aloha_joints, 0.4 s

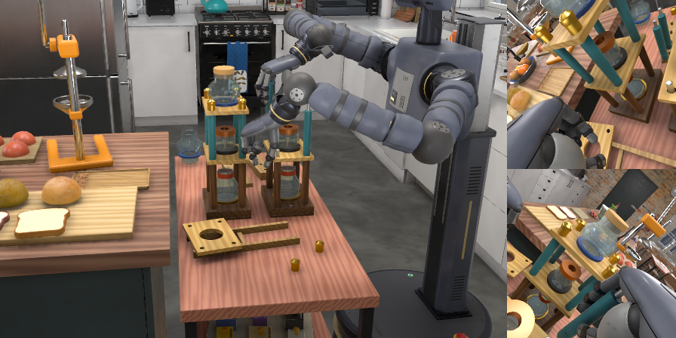R joints 111 13 -91 104 -121 82 -96, 538 69 287, 26 3 -97, 95 18 26, 12, tips 15 30 124, 25 57 126, 6 58 125, -10 42 56, -22 41 51. L joints 75 56 -54 83 89 -76 -17, 610 320 202, 0 0 -100, -76 65 0, 7, tips 15 -31 124, 16 -62 125, 7 -43 74, -10 -40 66, -22 -39 60. Torso joints 588. Base. Camera 865 1621 699, -17 -92 -36, -98 18 0
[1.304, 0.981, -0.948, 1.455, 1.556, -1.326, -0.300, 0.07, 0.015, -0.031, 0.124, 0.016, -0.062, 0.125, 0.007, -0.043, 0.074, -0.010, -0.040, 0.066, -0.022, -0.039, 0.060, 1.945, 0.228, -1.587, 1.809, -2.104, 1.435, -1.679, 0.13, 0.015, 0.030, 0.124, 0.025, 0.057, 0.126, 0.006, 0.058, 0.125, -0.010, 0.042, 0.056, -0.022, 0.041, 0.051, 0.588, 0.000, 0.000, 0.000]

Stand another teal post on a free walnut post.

[1.304, 0.981, -0.947, 1.456, 1.557, -1.325, -0.301, 0.07, 0.016, -0.031, 0.124, 0.016, -0.061, 0.125, 0.006, -0.043, 0.074, -0.010, -0.040, 0.066, -0.021, -0.039, 0.060, 1.927, 0.199, -1.604, 1.806, -2.131, 1.434, -1.647, 0.00, 0.017, 0.041, 0.121, 0.023, 0.050, 0.123, 0.006, 0.053, 0.123, -0.010, 0.042, 0.056, -0.022, 0.041, 0.051, 0.588, 0.000, 0.000, 0.000]
